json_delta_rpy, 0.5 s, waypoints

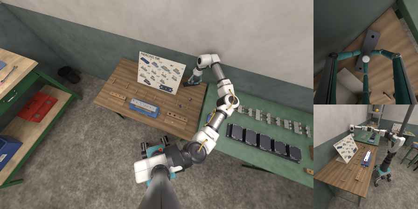R 630 -525 39, 1 -1 -100, -96 29 -1, 40, tips 0 -26 200, 22 13 200, -23 13 200. Base. Camera 137 -25 937, 36 -9 -93, -26 -97 0

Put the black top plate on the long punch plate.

{"arm": {"position": {"x": 0.0, "y": 0.5, "z": -0.3}, "rotation": {"roll": 0.8, "pitch": 0.7, "yaw": 0.3}, "grip": 0.11, "thumb": {"thumb_x": 0.0, "thumb_y": 11.6, "thumb_z": 0.0}, "index": {"index_x": -9.2, "index_y": -5.5, "index_z": 0.0}, "middle": {"middle_x": 9.2, "middle_y": -5.5, "middle_z": 0.0}}, "base": {"forward": 0.0, "left": 0.3, "turn_left": 0.0}}
